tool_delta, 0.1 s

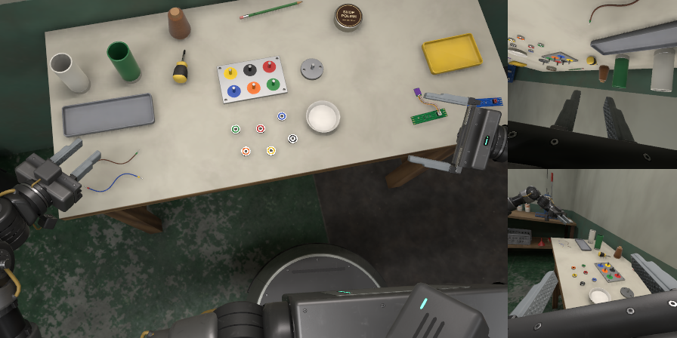R 324 747 274, -97 7 23, 18 -42 89, 110. L -333 809 247, 46 43 77, -84 -6 54, 35. Camera 974, 0 97 25, 100 -1 0

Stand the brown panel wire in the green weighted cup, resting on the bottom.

R500500500 L550525501508512504489
